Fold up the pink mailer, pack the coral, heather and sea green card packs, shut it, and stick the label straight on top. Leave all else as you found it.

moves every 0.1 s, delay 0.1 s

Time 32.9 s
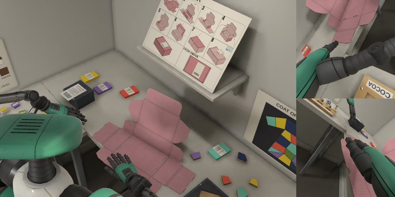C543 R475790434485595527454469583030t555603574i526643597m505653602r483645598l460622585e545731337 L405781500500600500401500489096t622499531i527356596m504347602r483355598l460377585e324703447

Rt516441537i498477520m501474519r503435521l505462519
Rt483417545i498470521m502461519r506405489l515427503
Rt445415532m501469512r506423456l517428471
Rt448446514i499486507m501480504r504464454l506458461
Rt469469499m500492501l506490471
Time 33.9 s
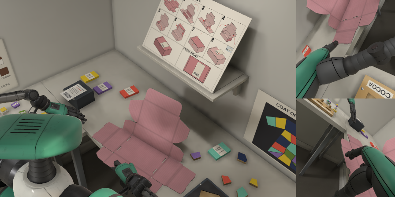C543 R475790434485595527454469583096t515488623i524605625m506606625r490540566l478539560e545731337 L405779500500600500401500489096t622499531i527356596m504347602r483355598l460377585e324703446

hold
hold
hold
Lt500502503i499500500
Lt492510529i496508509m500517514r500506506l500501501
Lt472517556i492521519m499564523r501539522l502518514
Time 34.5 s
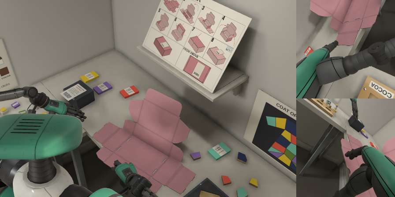C543 R475790434485595527454469583096t515488623i524605625m506606625r490540566l478539560e545731337 L405776500500600500401500489096t622500534i526356597m504347603r483356598l460377585e324702445

Lt445517570i491529522m501599495r505586509l510559516
Lt419506560i493530518m502585458r507593466l517578487
Lt423496535r506558448l514559460
Ll512522461
Lt480495503m501502493
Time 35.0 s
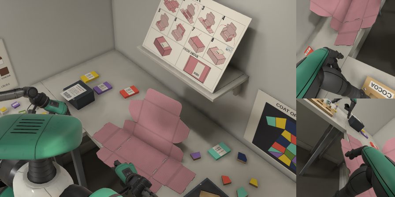C543 R475790434485595527454469583096t515488623i524605625m506606625r490540566l478539560e545731337 L405776500500600500401500489076t528516622i516393623m505456581r490460574l477461570e324702445

Lt493498500m501500495r500500496l501500495
Ll501500498
Lt498500500e501497501
Le502493502
Le503489502
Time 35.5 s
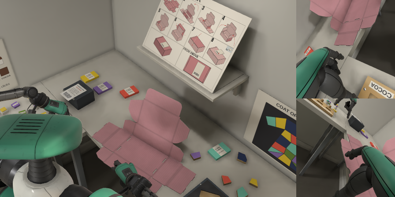C543 R475790434485595527454469583096t515488623i524605625m506606625r490540566l478539560e545731337 L405776500500600500401500489072t515513623i516395624m506457574r490460567l479461560e324701446

hold
Le503491502
R501498501 L501498500t500499500i500501500e503489502
R509492509497497498500 L511500489500500496500t500494502i500506502e502488500
R521483522494493495500 L525500475501500490500t500488501i500511501
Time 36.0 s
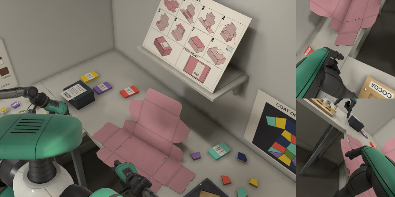C543 R475790434485595526453469583096t515488623i524605625m506606625r490540566l478539560e546730337 L405776500500600500401500489070t515511623i516396624m506457574r490460567l479461560e325696447

R532474534491491492500 L536500465502500487500t500486500i500515498
R536472538490490491500 L540499461502500485500t500489498i500511496
R537477539489489492500 L541499459502500484500t500491493i500510489
R538487540489488492500 L541499459502499484500t500489486i500511484
R537496540489488492500 L541501459502499484500t501490485i501510487
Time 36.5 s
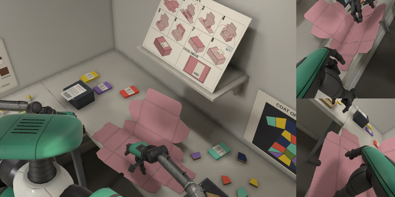C543 R493779451495599509437490577096t515488623i524605625m506606625r490540566l478539560e548715354 L425776482524597503404524489040t516492620i516417617m506457574r490460567l479461560e325695445

R534505537490489492500 L541502459502500485500t501490489i501508494
R525509528492492494500 L537502465502500488500t500496495i500503499
R514511516496495496500 L529503473501500492500t500497498i500503500
R507510506499498498500 L523504480500500495500
R504510502 L521505483500500496500t500494499i501506498m500500498r500500498l500500498
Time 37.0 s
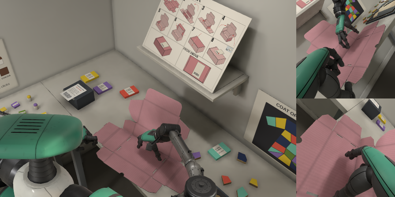C543 R506783464505600495426507567096t515488623i524605625m506606625r490540566l478539560e543716372 L442777465543590506411544489024t516481606i516427608m506457574r490460567l479461560e327702450

R503510502499500499500e497501505 L518505484500500496500t500499500i500501500m499500500r500500499l500500499
R501509502e497500505 L513505489500499497500t500495499i500504498m500500499r500500498l500500499
R500506501 L510504493t500501501i499497501m500500501r500500501l500500501
R500505500e499502499 L509504493500500499500
R501505499e498500500 L510504492e501520499
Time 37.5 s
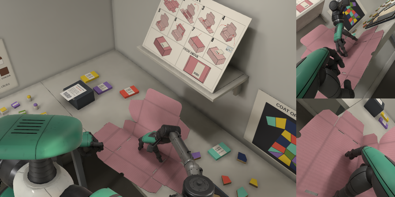C543 R507787465506600495426508567096t515488623i524605625m506606625r490540566l478539560e542717374 L449779459547588506413548488019t516477606i517429607m506457574r490460565l479461559e329712454

R501499502e497495500 L512499491501501498500t500501500i500499500e505513502
R499507498 L508506490e507510506
R499506500 L509503493
R501505501 L509504493500501499500
R500505500 L508504493
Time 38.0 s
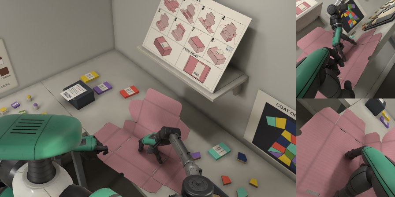C543 R507789465506600495426508567096t515488623i524605625m507606625r490540566l478539560e541718375 L455780455549587506414550489022t516479607i517428607m506457574r490460566l479461560e331719455

R501506499 L508503493500500499500
R500509499 L514504490500500498500
R501512499m499501501 L525509481500500497500
R501514499m499502501 L530511477500500497500
L524509482500499497500
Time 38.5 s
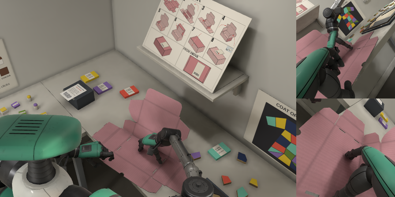C543 R507790465504600497426505567096t515488623i524605625m507605624r490540566l478539560e541719374 L463783448552585506416553490022t516479607i517428607m506457574r490460566l479461560e336728457

Rm498503501 L514506492
Rm498503502 L506504498500500499500
Rm498504502 L502507502
Rm497504502 L501516504500500499500
Rm497505502 L502522504500500498500
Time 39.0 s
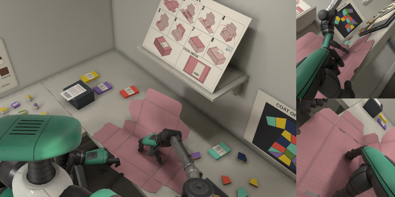C543 R507790465503600499426503567096t515488623i524605625m507604625r490540566l478539560e541720374 L468786444554584507417555490022t516479607i517428607m506457574r490460566l479461560e342737458

L502524504500500497500
Rm497506501 L502520503
L501512503
hold
Rm497507501
